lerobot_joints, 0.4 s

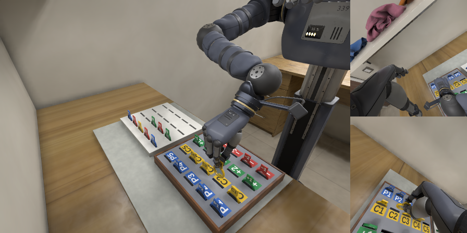R joints 74 9 -91 78 35 -78 87, 630 17 980, 6 -1 -100, 98 -18 6, 0, tips 15 39 125, 16 53 126, 7 44 64, -10 41 58, -21 41 52. L joints 102 25 -66 90 67 -102 58, 580 83 1328, 0 0 -100, -100 0 0, 96, tips 15 12 123, 21 -106 124, 4 -106 125, -13 -107 122, -28 -104 102. Torso joints 799. Base. Camera 917 211 1325, -52 -67 -53, -78 63 -3
{"right_j1.pos": 74.4, "right_j2.pos": 9.3, "right_j3.pos": -91.1, "right_j4.pos": 77.6, "right_j5.pos": 35.0, "right_j6.pos": -78.3, "right_j7.pos": 86.7, "right_grip.pos": 0, "right_thumb_x.pos": 14.9, "right_thumb_y.pos": 39.0, "right_thumb_z.pos": 124.5, "right_index_x.pos": 16.3, "right_index_y.pos": 53.3, "right_index_z.pos": 125.9, "right_middle_x.pos": 6.7, "right_middle_y.pos": 44.3, "right_middle_z.pos": 64.5, "right_ring_x.pos": -9.8, "right_ring_y.pos": 41.5, "right_ring_z.pos": 57.6, "right_little_x.pos": -21.4, "right_little_y.pos": 41.4, "right_little_z.pos": 51.9, "left_j1.pos": 102.2, "left_j2.pos": 24.7, "left_j3.pos": -66.3, "left_j4.pos": 90.0, "left_j5.pos": 67.2, "left_j6.pos": -102.0, "left_j7.pos": 58.3, "left_grip.pos": 100, "left_thumb_x.pos": 15.0, "left_thumb_y.pos": 12.0, "left_thumb_z.pos": 123.1, "left_index_x.pos": 21.1, "left_index_y.pos": -105.6, "left_index_z.pos": 124.2, "left_middle_x.pos": 4.0, "left_middle_y.pos": -106.2, "left_middle_z.pos": 125.3, "left_ring_x.pos": -12.6, "left_ring_y.pos": -106.9, "left_ring_z.pos": 121.5, "left_little_x.pos": -28.1, "left_little_y.pos": -104.4, "left_little_z.pos": 102.2, "t1.pos": 799.3, "forward.pos": 0.0, "left.pos": 0.0, "turn_left.pos": 0.0}

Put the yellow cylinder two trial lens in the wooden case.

{"right_j1.pos": 72.4, "right_j2.pos": 8.4, "right_j3.pos": -91.8, "right_j4.pos": 75.6, "right_j5.pos": 33.0, "right_j6.pos": -76.5, "right_j7.pos": 87.4, "right_grip.pos": 0, "right_thumb_x.pos": 15.8, "right_thumb_y.pos": 47.2, "right_thumb_z.pos": 122.1, "right_index_x.pos": 17.5, "right_index_y.pos": 44.8, "right_index_z.pos": 122.9, "right_middle_x.pos": 6.7, "right_middle_y.pos": 43.9, "right_middle_z.pos": 64.7, "right_ring_x.pos": -9.9, "right_ring_y.pos": 41.6, "right_ring_z.pos": 57.5, "right_little_x.pos": -21.1, "right_little_y.pos": 41.4, "right_little_z.pos": 51.8, "left_j1.pos": 102.2, "left_j2.pos": 24.8, "left_j3.pos": -66.2, "left_j4.pos": 90.1, "left_j5.pos": 67.2, "left_j6.pos": -101.9, "left_j7.pos": 58.3, "left_grip.pos": 100, "left_thumb_x.pos": 15.0, "left_thumb_y.pos": 12.0, "left_thumb_z.pos": 123.1, "left_index_x.pos": 21.1, "left_index_y.pos": -105.6, "left_index_z.pos": 124.2, "left_middle_x.pos": 4.0, "left_middle_y.pos": -106.2, "left_middle_z.pos": 125.3, "left_ring_x.pos": -12.6, "left_ring_y.pos": -106.9, "left_ring_z.pos": 121.5, "left_little_x.pos": -28.1, "left_little_y.pos": -104.4, "left_little_z.pos": 102.2, "t1.pos": 799.4, "forward.pos": -0.2, "left.pos": 0.0, "turn_left.pos": 0.0}
